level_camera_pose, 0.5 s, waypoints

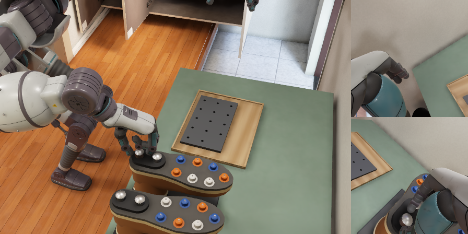R -98 851 770, 0 100 -1, 100 0 -1, 16, tips 21 32 153, 23 84 155, 9 54 91. L 187 706 1304, 0 100 0, -97 0 26, 119, tips 22 14 152, 30 -130 154, 6 -130 154. Base. Camera 1052, 0 69 73, 100 0 0
R476713442500600499600500499016t500500500i500500500m500500500 L547676576500600500403500526119t500500500i500500500m500500500 B500500500

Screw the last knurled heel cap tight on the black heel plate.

R476713443501600500559500581016t500499500m500500502 L547677576500600500403500526119
